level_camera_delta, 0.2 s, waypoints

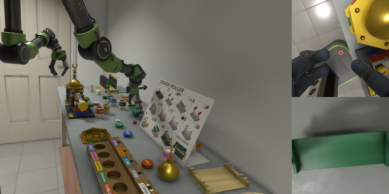R -32 393 1190, 13 99 6, 43 0 -90, 126, tips 0 -81 142, 12 80 143, -12 80 143. L -535 253 1300, 0 100 0, 100 0 1, 28, tips 0 23 145, 12 -22 147, -12 -22 146. Base. Camera 456, 3 26 96, 100 -10 0

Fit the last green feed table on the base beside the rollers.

R500509500499500501495t500516506i500487505m500488505 L500500500500500500499t500500500i500500500m500501500 B500500501
